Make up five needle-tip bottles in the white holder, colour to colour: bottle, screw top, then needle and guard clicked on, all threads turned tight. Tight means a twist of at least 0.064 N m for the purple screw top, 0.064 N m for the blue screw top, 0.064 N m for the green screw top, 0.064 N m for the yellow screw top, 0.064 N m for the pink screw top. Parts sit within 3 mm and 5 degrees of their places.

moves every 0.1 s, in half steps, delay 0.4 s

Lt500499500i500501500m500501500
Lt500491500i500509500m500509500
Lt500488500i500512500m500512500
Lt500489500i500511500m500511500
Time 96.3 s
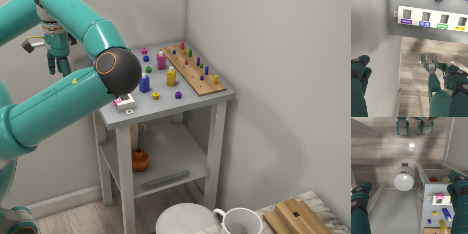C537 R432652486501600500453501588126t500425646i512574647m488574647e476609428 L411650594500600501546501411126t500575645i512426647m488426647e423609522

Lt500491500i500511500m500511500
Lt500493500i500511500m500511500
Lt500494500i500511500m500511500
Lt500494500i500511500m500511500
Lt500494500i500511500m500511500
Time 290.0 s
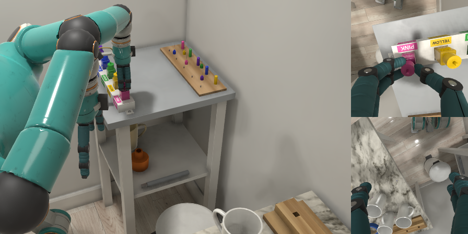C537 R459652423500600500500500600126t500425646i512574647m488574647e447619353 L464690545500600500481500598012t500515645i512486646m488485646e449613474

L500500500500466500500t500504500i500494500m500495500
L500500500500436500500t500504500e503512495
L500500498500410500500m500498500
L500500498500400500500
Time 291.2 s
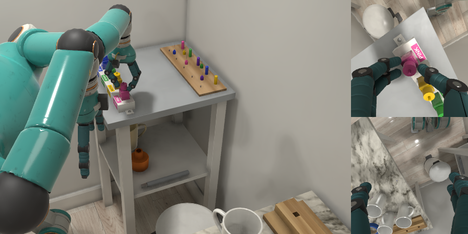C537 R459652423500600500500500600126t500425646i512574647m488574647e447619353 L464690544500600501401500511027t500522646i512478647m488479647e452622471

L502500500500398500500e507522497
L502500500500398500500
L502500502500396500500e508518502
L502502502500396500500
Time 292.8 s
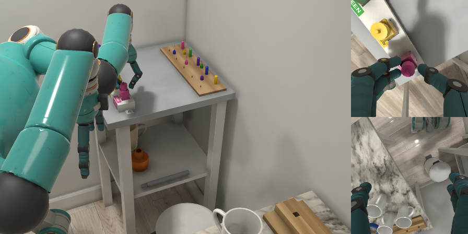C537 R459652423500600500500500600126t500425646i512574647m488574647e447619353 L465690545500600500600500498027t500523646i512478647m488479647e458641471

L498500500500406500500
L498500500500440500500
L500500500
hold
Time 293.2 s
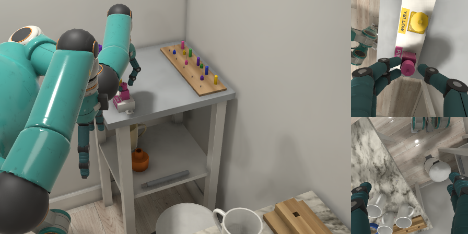C537 R459652423500600500500500600126t500425646i512574647m488574647e447619353 L464690545500600501578499563027t500523646i512478647m488479647e459644471

L500500500500500500500
hold
Lt500496500i500505500m500504500
Lt500495500m500505500
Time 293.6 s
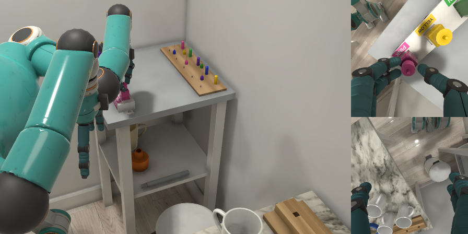C537 R459652423500600500500500600126t500425646i512574647m488574647e447619353 L464690545500600501542499591027t500523646i512478647m488479647e459646471

L500500500500502500500t500495500i500506500m500505500
L500500500500504500500t500495500i500506500m500505500
L500500500500506500500t500495500i500506500m500505500
L500500500500514500500t500499500i500506500m500501500
L500500500500528500500t500495498i500504498m500504498
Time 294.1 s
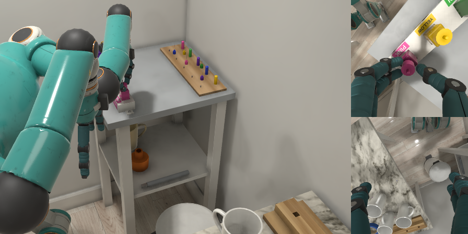C537 R459652423500600500500500600126t500425646i512574647m488574647e447619353 L464690545500600501542499591020t500519646i512482647m488482647e459646471

L502502500500560500500t500490495i500507496m500508496
L502502500500592500500t500485493i500510495m500511495e496480499
L502500500500606500500m500510496
L502500500500608500500i500510496
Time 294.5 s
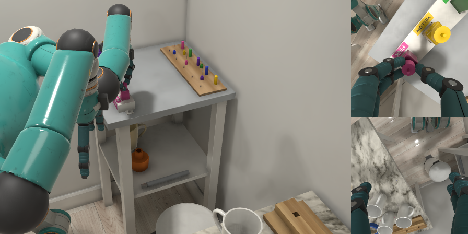C537 R459652423500600500500500600126t500425646i512574647m488574647e447619353 L464690545500600501550499586016t500518646i512485648m488484647e459646471

L502500498500608500500t500487495e495482497
L502500498500608500500
L500498498500608500500
L500500498500608500500e493482494
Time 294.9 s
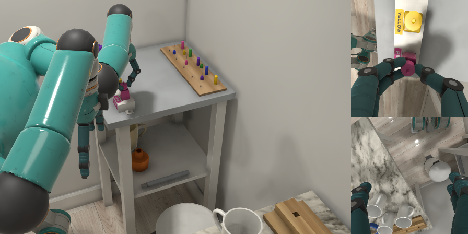C537 R459652423500600500500500600126t500425646i512574647m488574647e447619353 L464691545500600500594500535013t500515645i512486646m488485646e458643471

L500500498500608500500
L500500498500608500500e492478498
L500500498500608500500
L500500498500608498500
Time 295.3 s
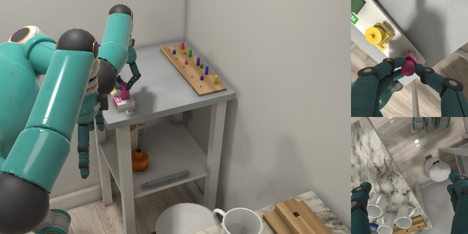C537 R459652423500600500500500600126t500425646i512574647m488574647e447619353 L464691545500600500590500455013t500515645i512486646m488485646e458640471

L498500498500608498500e490476498
L498500500500608500500
L498500500500608500500
L498500500500608500500
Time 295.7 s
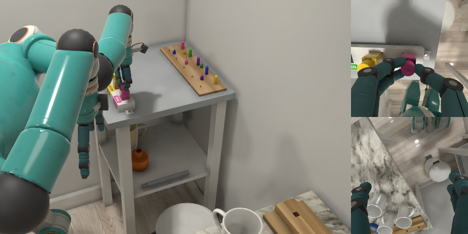C537 R459652423500600500500500600126t500425646i512574647m488574647e447619353 L465691544500600500528500404013t500515645i512486646m488485646e456635470

L498500500500606500500e493476503
L498500500500608500500
L498500500500608500500
L500500500500608500500e493474505
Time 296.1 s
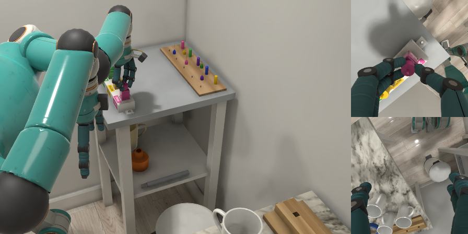C537 R459652423500600500500500600126t500425646i512574647m488574647e447619353 L464691544500600500449501414013t500515645i512486646m488485646e454631470

L500500500500608500500
L500500500500604500500
L498500500500582500500
L498500500500560500500e495482505
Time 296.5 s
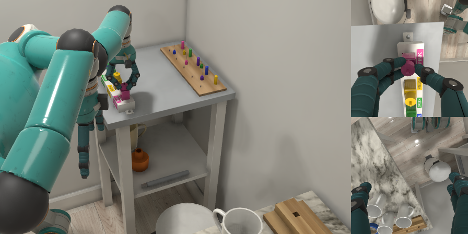C537 R459652423500600500500500600126t500425646i512574647m488574647e447619353 L464691544500600500402500478013t500515645i512486646m488485646e453626470

L500500500500548500500
L500500500500544500500
L500500498500528500500
Li500513496m500505499
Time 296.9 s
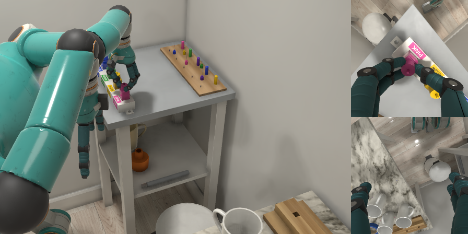C537 R460652423500600500500500600126t500425646i512574647m488574647e447619353 L464691544500600500413500549012t500515645i512486646m488486646e451621471

hold
hold
Lt500493498i500507498m500502499
Lt500500499i500500499m500500499
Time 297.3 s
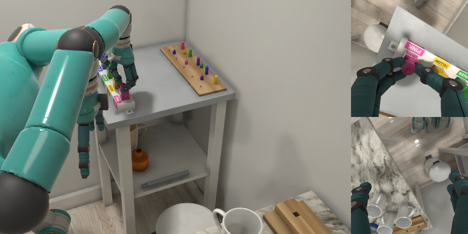C537 R459652423500600500500500600126t500425646i512574647m488574647e447619353 L464691544500600500425500566012t500515645i512485646m488488645e451619472

Lt500501500i500498500m500498500
Lt500503500i500497500m500497500
L500500500t500503500i500497500m500495500
Lt500505500i500496500m500493501
Lm500493501
hold
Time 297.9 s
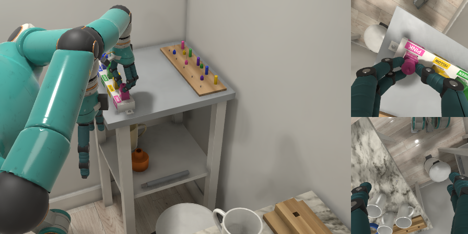C537 R459652423500600500500500600126t500425646i512574647m488574647e447619353 L464691544500600500425500566014t500517645i512483647m488488645e451619472

hold
hold
hold
hold
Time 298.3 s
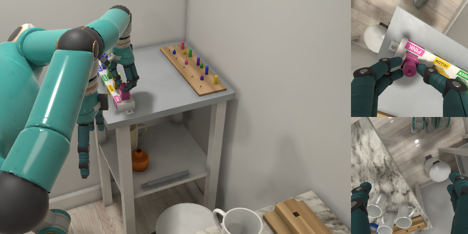C537 R459652423500600500500500600126t500425646i512574647m488574647e447619353 L464691544500600500425500566024t500521645i512479647m488482646e451619472

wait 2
L500492500
L500480500
L511474507500496500500
L529478517500486500500
L553490530500478500500
L574502544500470500500e548504552
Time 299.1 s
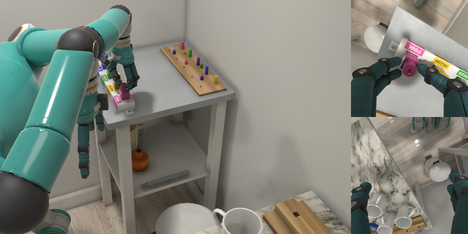C537 R459652423500600500500500600126t500425646i512574647m488574647e447619353 L464690544500600500425500566026t500522645i512479647m488479646e451619472

L587508551500466500500
L591510552500466500500
L591508552500466498500
L590508553500466498500
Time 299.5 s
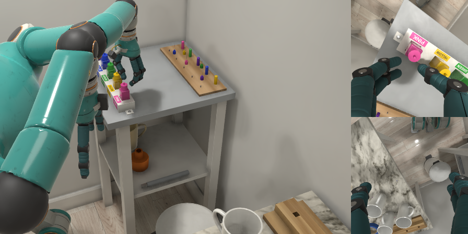C537 R459652423500600500500500600126t500425646i512574647m488574647e447619353 L472686549500600501417500556026t500522645i512479647m488479646e457618479

L590510553498466498500
L592510554500464498500e538520574
L593508552500464498500
L591508552500466498500
